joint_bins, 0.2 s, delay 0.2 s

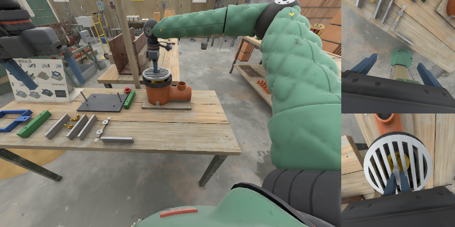R joints 113 34 -111 91 -71 82 -19, 847 -142 241, 0 0 -100, -95 32 0, 13. L joints 123 56 -92 130 -60 97 -104, 519 201 388, 0 0 -100, 0 -100 0, 110. Torso joints 588. Camera 142 -23 550, 68 -21 -70, -29 -96 0

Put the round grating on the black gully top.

128 128 128 128 128 128 128 2 128 128 128 128 128 128 128 255 128
